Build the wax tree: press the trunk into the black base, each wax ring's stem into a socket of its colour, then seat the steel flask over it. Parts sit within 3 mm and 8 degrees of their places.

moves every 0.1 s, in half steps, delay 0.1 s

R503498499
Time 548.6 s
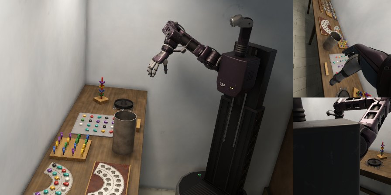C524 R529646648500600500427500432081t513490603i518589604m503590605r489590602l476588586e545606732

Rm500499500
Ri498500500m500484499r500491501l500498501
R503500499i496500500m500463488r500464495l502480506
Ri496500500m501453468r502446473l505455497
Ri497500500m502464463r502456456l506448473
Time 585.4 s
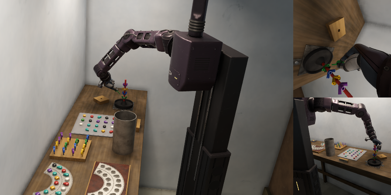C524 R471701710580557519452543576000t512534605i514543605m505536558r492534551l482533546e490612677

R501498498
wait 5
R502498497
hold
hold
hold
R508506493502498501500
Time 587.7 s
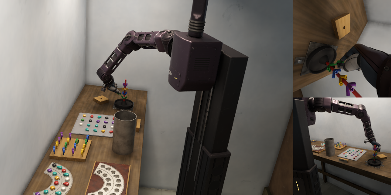C524 R475705709580557520450542576000t512534605i514543605m505536558r492534551l482533546e492614678

R505506498
R512510500
R511510497
hold
hold
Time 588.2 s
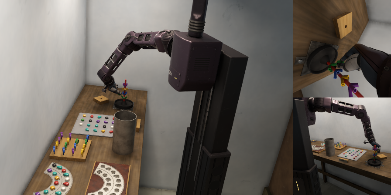C524 R477707709580557520450542576000t512534604i514543605m505536558r492534551l482533546e492615678

hold
hold
Rt500503499i500497499
Rt500499500i500499500
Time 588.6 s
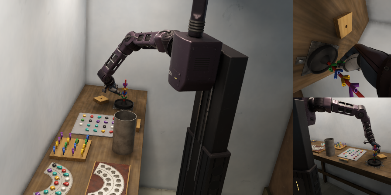C524 R476707709580557520450542576000t512534604i514543605m505536558r492534551l482533546e492615678

Rt500498500i500502500
Rt500496500i500504500
Rt501494500i499511500m500500501r500500501l500500501
Ri498514500m500500503r500500502
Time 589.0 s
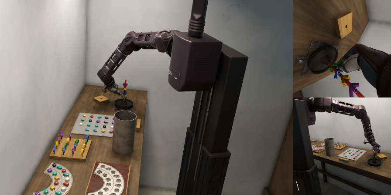C524 R476707709580557520450542576000t512530605i514546606m505536558r492534551l482533546e492615678

Ri498513498m500500504l500499502
Ri499503499m500500502r500500502l500499502
Ri500498500m500500502r500500502
Rl500500501
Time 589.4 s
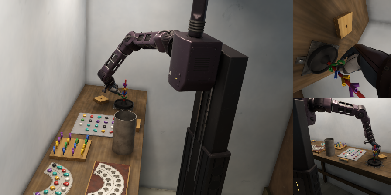C524 R477707709580557520450542576007t513527605i512556605m505536561r492534554l482533548e492615678

Rl501500501
Rr500500501
R494490499i500499500l500500501
R480478495
R461464487499498502500
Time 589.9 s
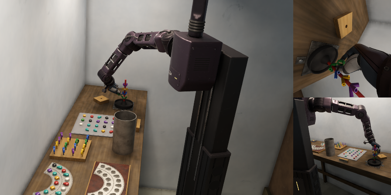C524 R476706709580557520450542576006t513526605i513553605m505536562r492534555l482532549e492615678

R446456474497494505500
R442460451494488510500
R448474422488480516500
R460488397485476519500
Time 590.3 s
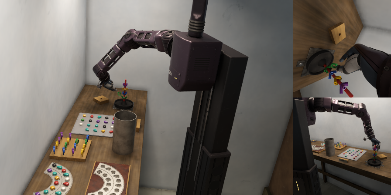C524 R467700705577560522446542573006t513526605i513552605m505536562r492534555l482532550e491612678

R467494383485474519500
R477496379487476518500
R481498375488480516500e481496485
R487498373488482514500e475498479
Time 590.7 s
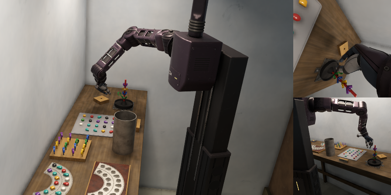C524 R459698682563572528429540558005t513526605i513552605m505536562r492534555l482532550e491609678

R489498370488484514500e471500474
R489498370488484514500
R490498371490484513500
R490498371490482513500e458508453
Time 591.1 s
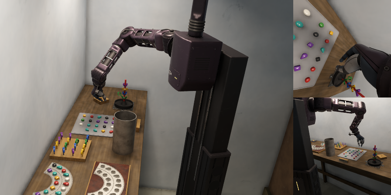C524 R456698658553580529419536547005t513526605i513552605m505536562r492534555l482532550e484610672

R492498372490484513500e450502442
R490498371489484512500e450502435
R490498371489484512500e448500425
R490498371490482513500e451500420
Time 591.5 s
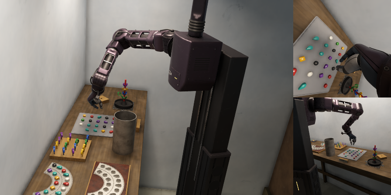C524 R454698636544585529413532537005t513526605i513552605m505536562r492534555l482532550e477610664

R491498373490484513500e452494411
R492498372490484513500e459500410
R491498373490484513500e466502410
R491498373490482513500e472502404
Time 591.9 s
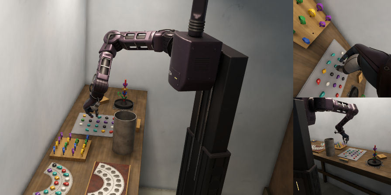C524 R451698612533590528407527525005t513526605i513552605m505536562r492534555l482532550e468610647

R491498373488482514500e477498402
R492510383489484512500e487512410
R494530400491488511500e497530420
R496544429493492508500
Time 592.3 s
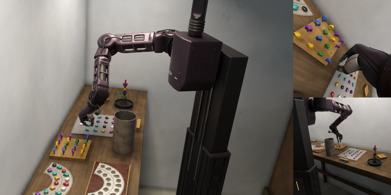C524 R448699588522594525403520512005t513526605i513552605m505536562r492534555l482532550e463611629

R499546465
R501536489
hold
R503504499
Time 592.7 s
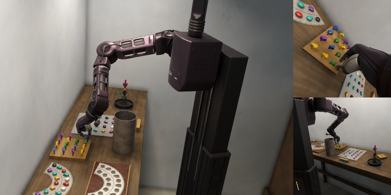C524 R447707579519595523402517508005t513526605i513552605m505536562r492534555l482532550e464618620

hold
hold
R502514497t500496500i500504500
R502530497
R502540497
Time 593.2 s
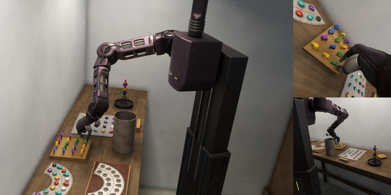C524 R447708579518596523402517508006t513526605i513553605m505536562r492534555l482532550e464619620

R500536496t500498500
R502522497
hold
R503500499
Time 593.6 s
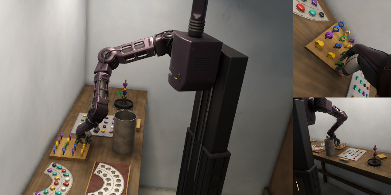C524 R447715579519596523402517508012t513522605i513556605m505536562r492534555l482532550e466624618

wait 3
Rt500506500i500495500
hold
Rt500506500i500495500
Rt500505500i501495500
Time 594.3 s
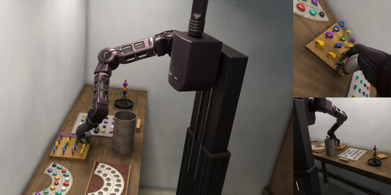C524 R447715579518596523402517508005t513527605i513552605m505536562r492534555l482532550e466624618

Rt500505500i501495500
Rt500505500i501495500
Rt500505500i500495500
Rt500505500i500495500
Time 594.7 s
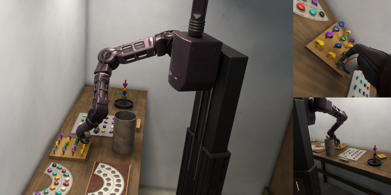C524 R447715579518596523402517508000t513532605i514547606m505536562r492534555l482532550e466624618

R503498499t500504499i500496499
R503486499t500506498i501494498m500500498r500500498l501501498
R501474498i501495498m500500497
R501458498i501498499r500500497e489468507
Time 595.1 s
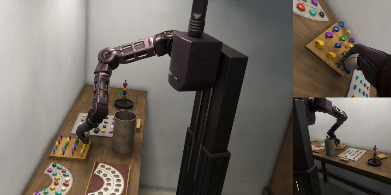C524 R447715579519596523402517508000t512533605i514543605m505536562r492534555l482533550e466624618

R504452498t501507498m500500498l500500498e488462509
R504452498
R503464499m500500498r500501498
R501480498
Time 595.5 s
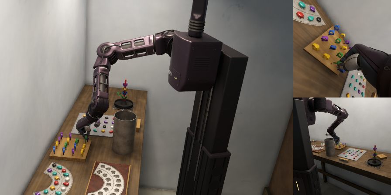C524 R447707578518596523402517508000t512533605i515542605m505536559r492534552l482533547e464617620

R501492498
hold
hold
R503482506502498501500t502507498
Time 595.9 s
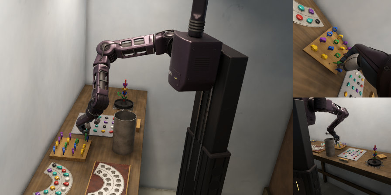C524 R447704578519596523402517508000t512533605i515543605m505536557r492535551l482533546e463616620

R505466519503496499500
R506466550504492498500
R509480581505486498500e501468572
R512494608506482497500e509474590
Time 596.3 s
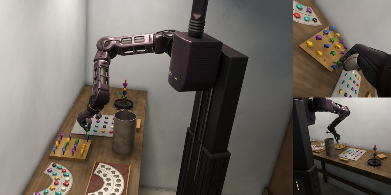C524 R448699584518595525402518505000t513533605i515543605m505536557r492535551l482533546e463612625

R514502618508480498500e516478594
R514504621509480496500e528490605
R514504621509480496500e543502619
R515504619509480496500e561514628
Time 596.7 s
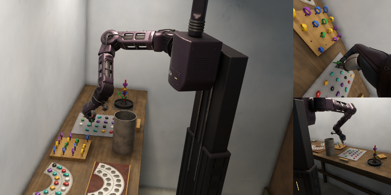C524 R450700610516593533402520491000t513533605i515543605m505536557r492535551l482533546e468608648

R516506622511480497500e569512622
R522504620514480496500e574508609
R525502618516480495500e578506597
R530500613518482496500
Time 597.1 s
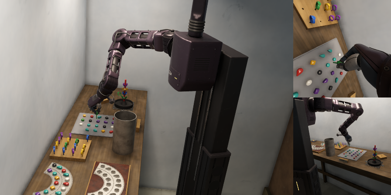C524 R454700633514590542405524480000t513533605i515543605m505536557r492535551l482533546e482611670

R534498611523482497500
R541498610527482497500
R546496606530484496500
R551496600532484495500e562494544
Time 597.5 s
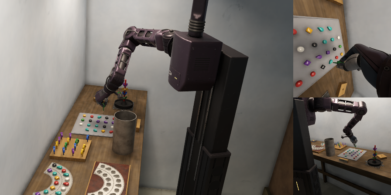C524 R461700655510581557408530474000t513533605i515543605m505536557r492535551l482533546e494608681

R556494596535486495500
R558494592537486496500
R558492588536488497500
R559494586539488497500
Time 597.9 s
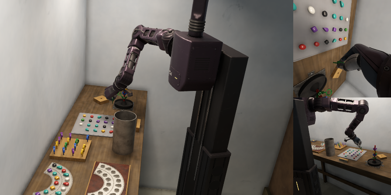C524 R472698674506566575412539473000t513533605i515543605m505536557r492535551l482533546e504607687

R557494585537488496500
R552502582534488496500
R544510577529490498500
R529518558519494499500
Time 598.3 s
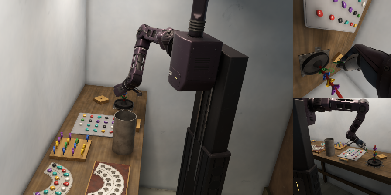C524 R481698688501549587415546476000t513533605i515543605m505536557r492535551l482533546e508606689

R515520538
R505516519
hold
hold
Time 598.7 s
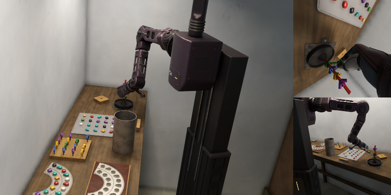C524 R484701696500544590415547477000t513533605i515543605m505536557r492535551l482533546e508607689

hold
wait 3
R498500496
hold
hold
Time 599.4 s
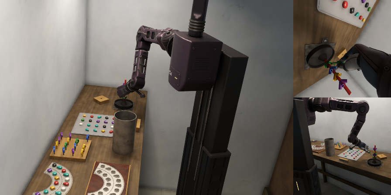C524 R483701696500544590415547477000t513533605i515543606m505536557r492535551l482533546e508608689

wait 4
R504500500
R505504503
R508508507e506506501
R508510507
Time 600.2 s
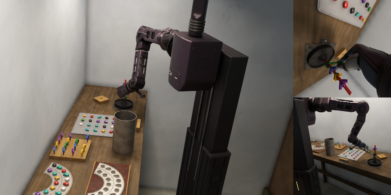C524 R484701696500544590415547477000t513533605i515543606m505536557r492535551l482533546e508608689

R506510510
R498508508
R495508509
R492506509
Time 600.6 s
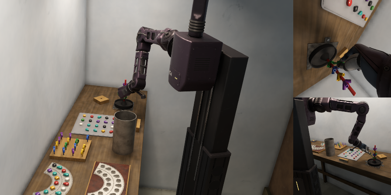C524 R485703698500544590415547477000t513533605i515543606m505536557r492535551l482533546e508609689

R495506509
R500508504
R503506502t502507498i500498499
hold
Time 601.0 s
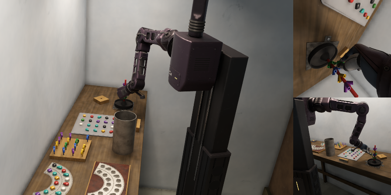C524 R484705700500544590415547477000t513533605i515543606m505536557r492535551l482533546e508610689

hold
hold
hold
R500504504
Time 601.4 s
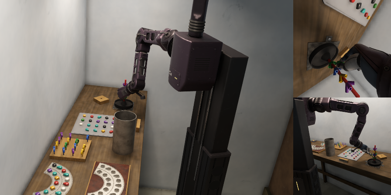C524 R484705700500544590415547477000t513533605i514543605m505536557r492535551l482533546e508610688

R500510509
R501510507
hold
Rt500507498
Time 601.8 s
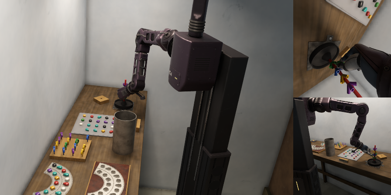C524 R484706701500544590415547477000t513533605i514543605m505536557r492535551l482533546e507611688

hold
hold
Rt501504499i500499500
Rt501500500i500501500
